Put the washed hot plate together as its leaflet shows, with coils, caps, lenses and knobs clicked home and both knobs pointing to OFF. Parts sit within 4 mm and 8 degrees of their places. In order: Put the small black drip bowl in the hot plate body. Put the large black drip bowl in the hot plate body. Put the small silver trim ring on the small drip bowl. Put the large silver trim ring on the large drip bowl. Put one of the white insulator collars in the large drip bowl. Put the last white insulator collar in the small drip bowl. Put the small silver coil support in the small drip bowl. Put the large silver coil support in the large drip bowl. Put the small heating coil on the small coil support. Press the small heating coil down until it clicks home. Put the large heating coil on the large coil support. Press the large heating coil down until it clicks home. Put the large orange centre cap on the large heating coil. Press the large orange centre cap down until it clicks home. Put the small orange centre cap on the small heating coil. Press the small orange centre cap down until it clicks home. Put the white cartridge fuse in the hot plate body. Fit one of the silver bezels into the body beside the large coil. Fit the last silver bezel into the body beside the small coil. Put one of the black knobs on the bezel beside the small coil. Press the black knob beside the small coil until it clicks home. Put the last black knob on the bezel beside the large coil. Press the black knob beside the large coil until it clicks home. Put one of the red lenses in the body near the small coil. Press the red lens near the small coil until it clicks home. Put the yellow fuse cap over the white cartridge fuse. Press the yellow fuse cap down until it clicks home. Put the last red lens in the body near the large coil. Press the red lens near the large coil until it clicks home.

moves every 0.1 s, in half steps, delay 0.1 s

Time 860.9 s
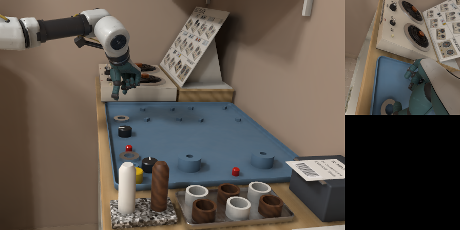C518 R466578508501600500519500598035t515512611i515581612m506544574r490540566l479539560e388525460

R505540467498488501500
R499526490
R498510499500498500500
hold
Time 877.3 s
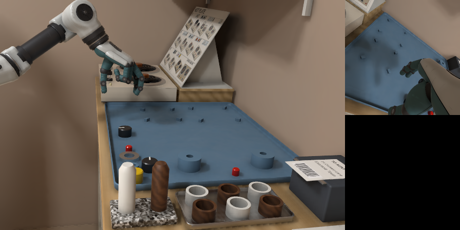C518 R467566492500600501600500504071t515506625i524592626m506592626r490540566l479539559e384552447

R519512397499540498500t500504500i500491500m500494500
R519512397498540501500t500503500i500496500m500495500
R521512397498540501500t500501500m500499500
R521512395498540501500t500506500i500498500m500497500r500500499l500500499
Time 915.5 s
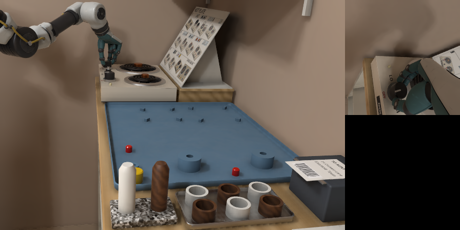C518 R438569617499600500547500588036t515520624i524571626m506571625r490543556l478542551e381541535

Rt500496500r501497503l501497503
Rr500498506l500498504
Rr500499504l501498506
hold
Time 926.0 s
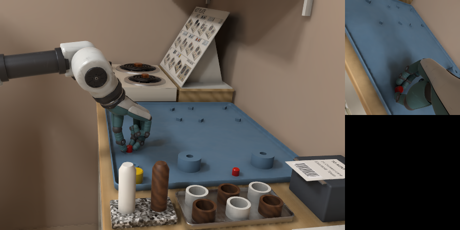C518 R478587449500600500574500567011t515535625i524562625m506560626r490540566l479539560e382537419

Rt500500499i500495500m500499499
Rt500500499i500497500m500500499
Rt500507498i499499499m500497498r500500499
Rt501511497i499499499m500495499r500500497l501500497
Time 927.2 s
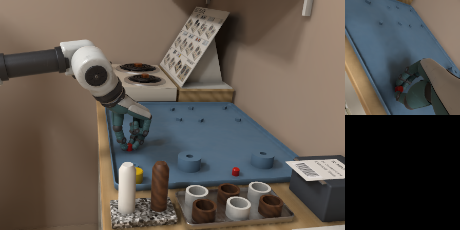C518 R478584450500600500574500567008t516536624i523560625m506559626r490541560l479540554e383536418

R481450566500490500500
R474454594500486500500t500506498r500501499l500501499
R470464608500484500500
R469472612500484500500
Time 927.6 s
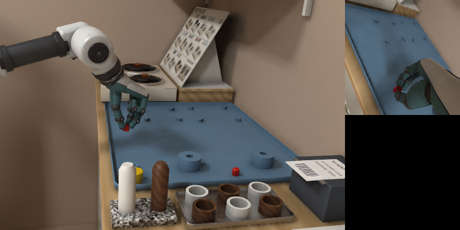C518 R474576466500600500568500573008t515536624i524561625m506558625r490541559l478541553e383540424

R469476614500482500500
R470478616500482500500
R468478617500482500500
R467478615500484500500
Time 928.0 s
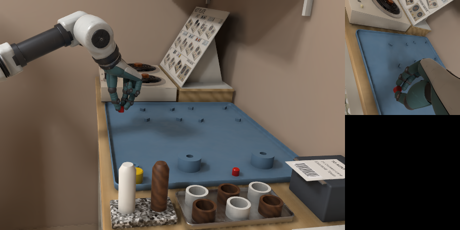C518 R468572489500600500559500581008t515536624i524561625m506558625r490542559l478541553e383546442

R467476615500484500500
R469476614500484500500
R469478612500482500500
R467478615500482500500
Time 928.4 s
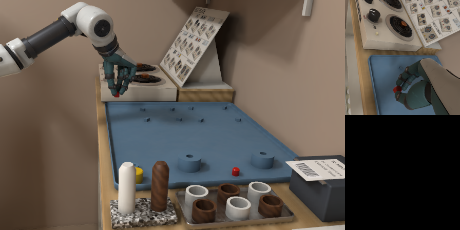C518 R461568511500600500549500587008t515536624i524561625m506558625r490542559l478541553e382547463

R467478615502484499500
R467478615502484499500
R469482612500484500500
R470488608499484498500
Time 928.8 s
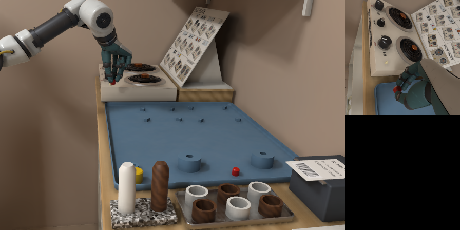C518 R455565535500600501538499592008t515536624i524561625m506558625r490542559l478541553e380543483

R473498597499486498500
R479512568500490500500
R488522539500494500500
R494518514
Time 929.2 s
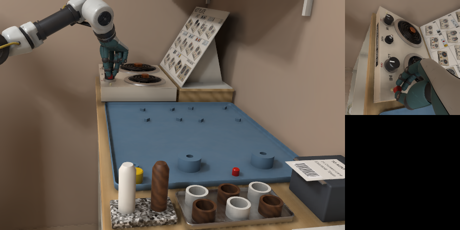C518 R451567549500600500531500595008t515536624i524561625m506558625r490542559l478541553e377540493

hold
hold
hold
hold
R498502501506500498500
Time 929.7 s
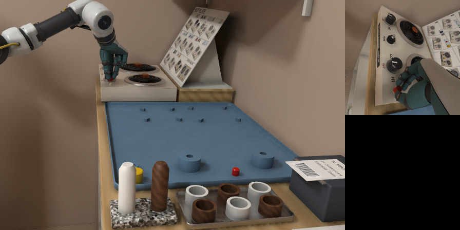C518 R451568549500600500531500595008t515536624i524561625m506558625r490542559l478541553e377540493

R501506498508500498500
R501510496506500498500
R499508498
R498506501
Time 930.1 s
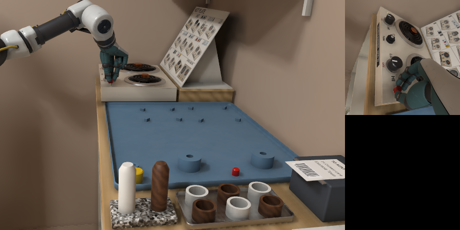C518 R452570549501600504531496595008t515536624i524561625m506558625r490542559l478541553e376541491

R496506501
hold
hold
hold
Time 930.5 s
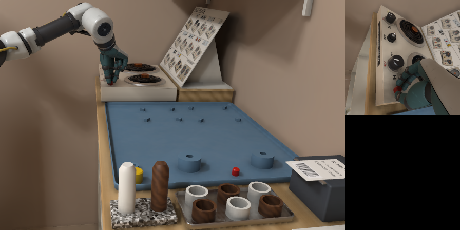C518 R452571549501600504531496595008t515536624i524561625m506558625r490542559l478541553e376542491

Rt500504499m500499500
Rt500501500i500499500
Rt500499500i500501500m500501500
Rt500497500i500503500m500503500
Rt500496500i500505500m500505500
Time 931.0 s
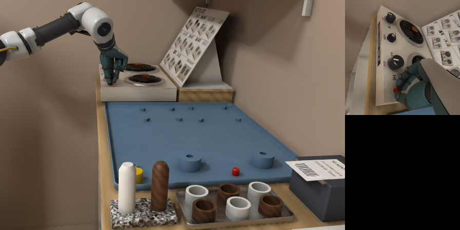C518 R452571549501600504531496595011t515535625i524562626m506559626r490542559l478541553e376542491

hold
Rt500497500i500501500m500503500r500500502l500500502
Rt500498500i500499500l500499504
Rt500498500i500498500l500499503
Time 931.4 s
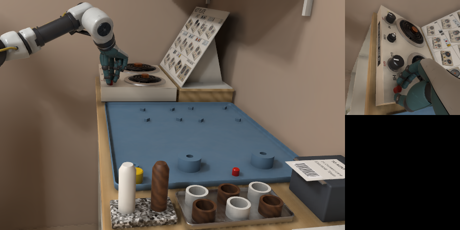C518 R452571549501600504531496595019t515531625i524566626m506564626r490542560l478541554e376542491

Rr500500502
R498494501l500500502
R498490501r500500502
R498486501r500500502
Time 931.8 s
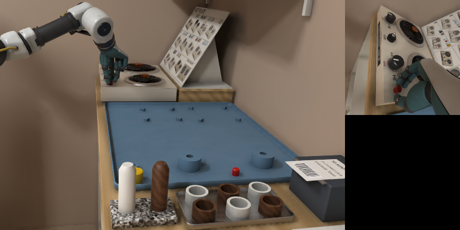C518 R452571549501600504531496595020t515529625i524564626m506564626r490542562l478540558e376542491

R498482499l501500501
R497478497498500501500r500500502
R499482488494500502500
R501490481492500502500r500499501l500499501
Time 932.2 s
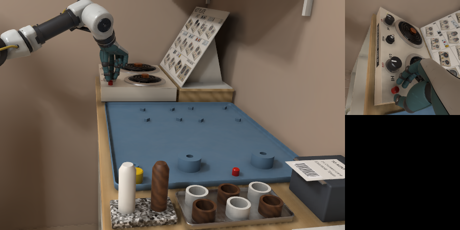C518 R452568548500600502531497595020t515529625i524564626m506564626r490541565l479540559e377541492

R502498483r500499501
R499504490
R496510495
R498510499
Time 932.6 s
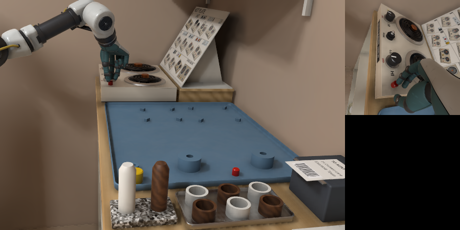C518 R452569545500600500531500595020t515529625i524564626m506564626r490540565l478539559e378541490

hold
hold
R498514499i500501500
R498524499
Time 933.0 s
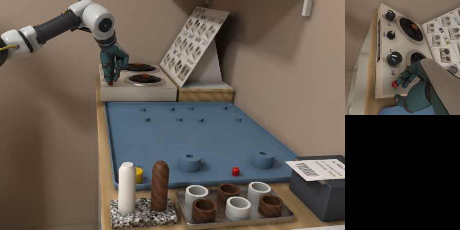C518 R452570546500600501531499595019t515529625i524563625m506564626r490540565l478539559e378541490

R496534499
R495540497i500503501
R496546495i500505502
R496548493i501506503
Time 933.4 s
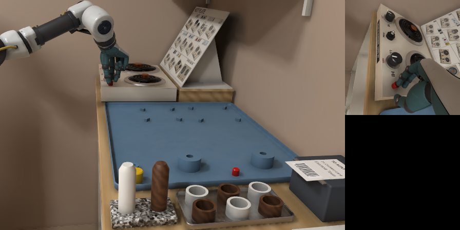C518 R452570547502600504531496595017t515529625i523560623m506564626r490540565l478539559e378541490

R495548491i501508504
R495546491i501509504
R495534491i501511504
R495520491i502512505
R495508491i502512504
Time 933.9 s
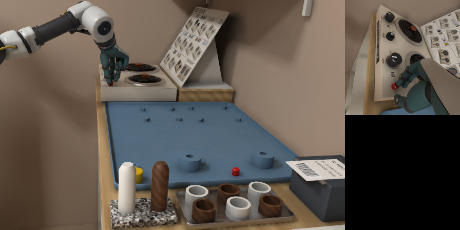C518 R452570546501600503531496595018t515529625i523561624m506564626r490540565l478539559e378541490

R496500495i502512504
R496502499i501510502
R497502503
hold
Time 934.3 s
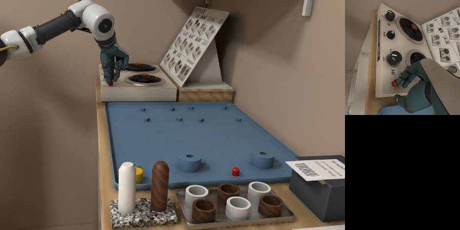C518 R452569545500600501531499595020t515529625i524566627m506564626r490540565l478539559e378541490

hold
R497496503i501506501
R497488503t500495500i500510500m500505500
R495488512i500509499
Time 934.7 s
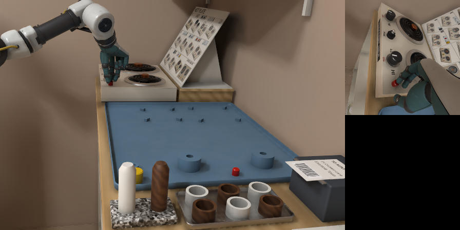C518 R452569545500600501531500595023t515529625i524571627m506564626r490540565l478539559e378541490

R493490519i499500498
R491494521i500495499
R493494521i500494499
R495496514
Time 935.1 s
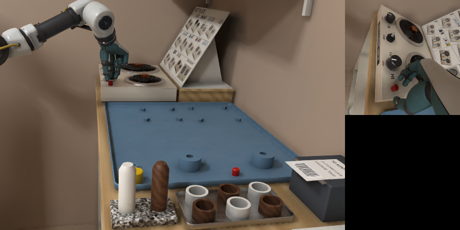C518 R451568549500600500531500595031t515525624i524572626m506569626r490540565l478539559e377540493

hold
R496502501
R496508501
R496512501
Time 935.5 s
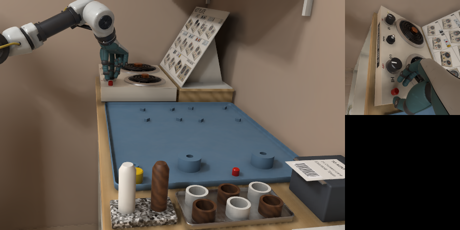C518 R451569550500600500531500595030t515524624i524570625m506569626r490540565l478539559e377540493

R498514501
R498514501
R498512501
hold
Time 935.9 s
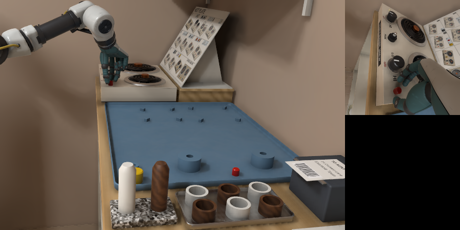C518 R451572550500600500531500595030t515524624i524570625m506569626r490540565l478539559e377540493

R496500499
hold
Rt500505500i500496500m500494500
hold
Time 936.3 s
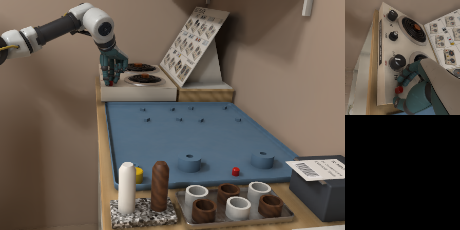C518 R451573550500600500531500595030t515525624i524570625m506569626r490540565l478539559e376541493

Rt500505500i500496500m500494500
Rt500505500i500496500m500494500
Rt500504500i500496500m500494500
Rt500505500i500496500m500494500
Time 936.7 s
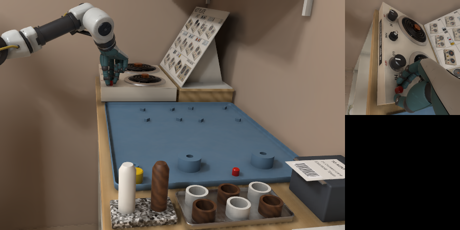C518 R451573550500600500531500595016t515531625i524564625m506561626r490540565l478539559e376541493

Rt500505500i500495500m500499499
Rt500505500i500495500
Rt500500499i500495500
Rt500499499
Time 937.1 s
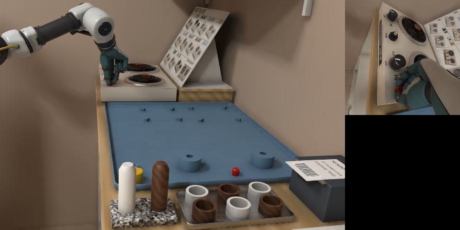C518 R451572550500600500531500595010t515534625i524559626m506560626r490540565l478539559e376541493

Rt501506498i499498499m500496499
Rt501508499i499499499r500500497l501500498
Rt501507499m500497499
R498494501t500506499i499498499l501500497
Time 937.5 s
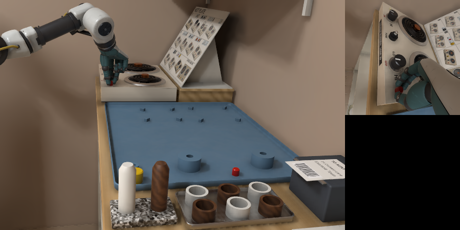C518 R451573550500600500531500595009t515535625i524559625m506560626r490540563l479539558e376541493

R498492501r500501498
R499488502l500501498
hold
Rt500506498m500496498r499500499l500501499
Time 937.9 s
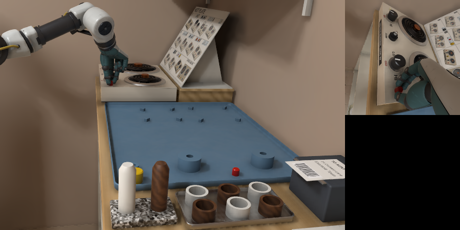C518 R451572550500600500531500595010t515534625i523559625m506560626r491541561l479540556e377540493

Rt500507498r499500498l500501499
R496492501t500508498
Rl500500499
Rt500506498m500498499
R498494501t500502500i500499500m500499500
R498496501t500499500i500501500m500501500l500500501
Rt500497500i500503500m500503500r500500501
R496494501t500495500i500506500m500505500
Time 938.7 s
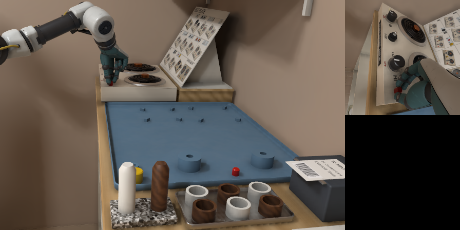C518 R451572550500600500531500595012t515533625i524560625m507560626r490541560l478540555e377540493

R496482501t500495499m500504500r500500502l501500502
R497466497t500496499m500504500r500499503l501499503
R501454481499504498500t500487499i500512500m500513500r500498503
R507454459500512500500t500489500r500499503l500499503
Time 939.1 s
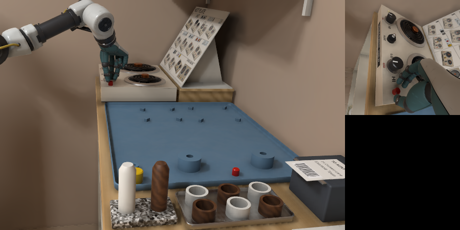C518 R451567549500600500531500595023t514528624i524565625m507566626r490541563l479540557e377540493

R514466430500522500500
R519482405500528500500r500500502
R522496392500530500500r500500501
R523502390500532500500l501500500
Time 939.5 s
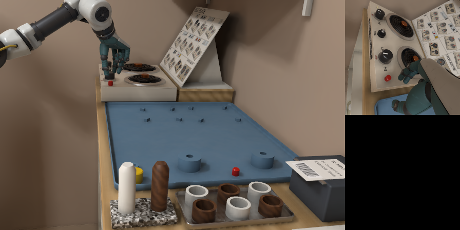C518 R455562534501600501546499589044t514518624i524576625m507577626r490540565l478539560e379545482

R524504392498532501500
R523504394499532502500
R523504394500532500500
R524506392500532500500
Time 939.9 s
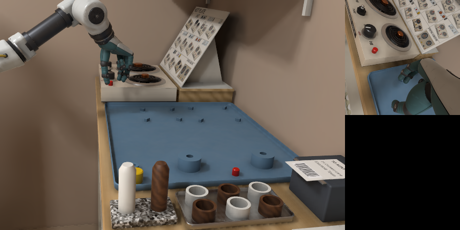C518 R461563512500600500564500577044t514517624i524576625m507577626r490540566l479539560e380549464

R523506390500532500500
R524506392500532500500
R524506392500532500500
R524506392500532500500
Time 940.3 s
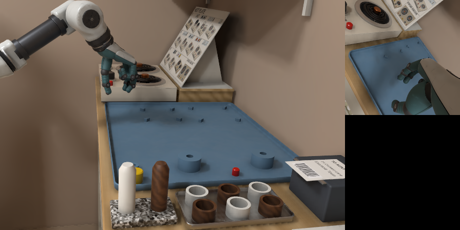C518 R466565490500600501580499560044t514517624i524576625m507577626r490540566l479539559e381548444

R524504392500532500500
R524504392500532500500
R524506392500532500500
R521506390498532501500
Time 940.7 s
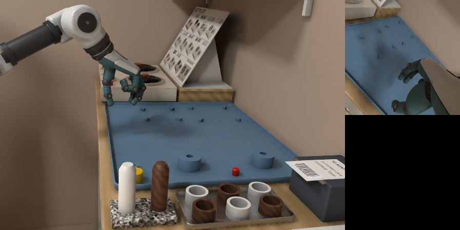C518 R472567468500600501591500541044t514517624i524576625m507577626r490540566l479539559e380543426

R523506390498532499500
R524504394499532498500
R524506392500532500500
R523506394500532500500
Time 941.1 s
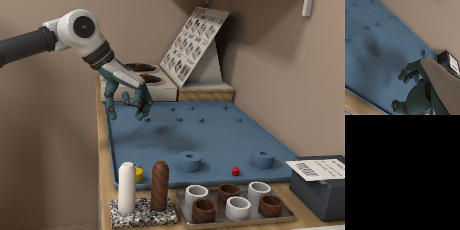C518 R478569446500600501598500520044t514517624i524576625m507577626r490540566l479539559e379535412

R523506394500532500500
R523508394500532500500
R522514400498530499500
R518522414498526499500
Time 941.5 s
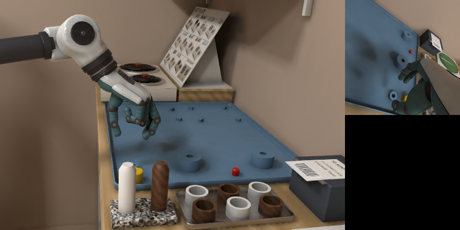C518 R483571425500600501600500498044t514517624i524576625m507577626r490540566l479539559e380529406

R512528445498518501500
R507530471500512500500
R500520492
R498506499
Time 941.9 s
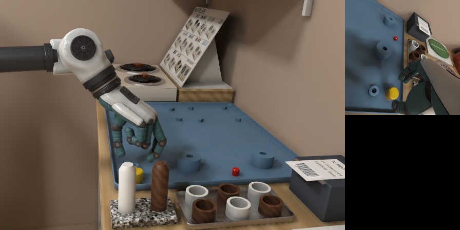C518 R486577414500600501599500486044t514517624i524576625m507577626r490540566l479539559e381530408

hold
hold
hold
R497506503
R497516503498500499500
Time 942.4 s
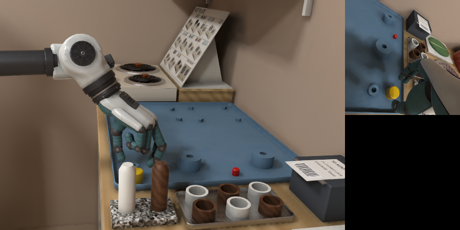C518 R486578414500600501599500486044t514517624i524576625m507577626r490540566l479539559e380531408

R497524503
R498524501t501506500i500495500m500494500
R498520501
R498514501i500495500m500494500
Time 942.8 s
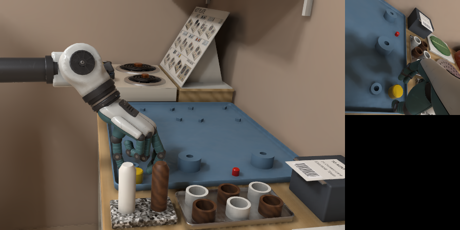C518 R486583414501600500599499486039t515520625i524574625m507574626r490540566l479539559e380533411

R499508502t500504500i500495500m500494500
R499504502500500500500t500504500i500495500m500494500
Rt500504500i500495500m500494500
Rt500505500i500495500m500494500
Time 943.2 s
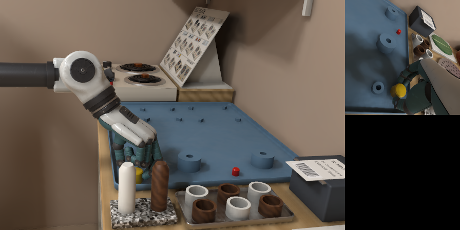C518 R486585414501600500599499486027t515525625i524567625m507567626r490540566l479539559e380534412

Rt499500500i500495500m500499500
Rt500502500i500499500m499498499
Rt500507498i500499499m499496498
Rt501512497i499497499m500494498r500501498l500500498
